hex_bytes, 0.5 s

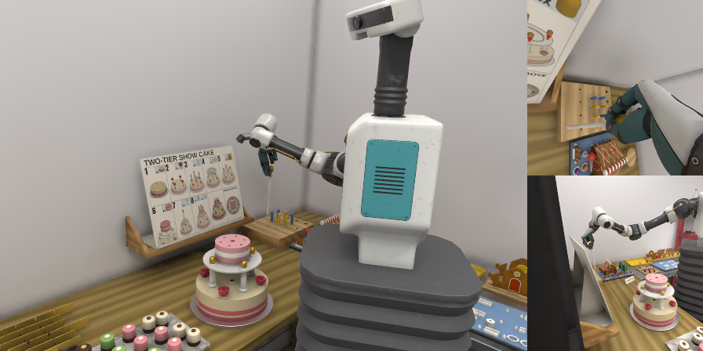R 31 376 1539, 25 97 -2, -19 7 98, 1, tips 16 38 124, 23 49 125, 6 58 126, -10 42 59, -22 41 54. Base. Camera 691, 1 25 97, 100 -4 0

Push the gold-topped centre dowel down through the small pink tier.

A5F6066497487E739DFFF800800800800800800800800800800800800800800800800800800
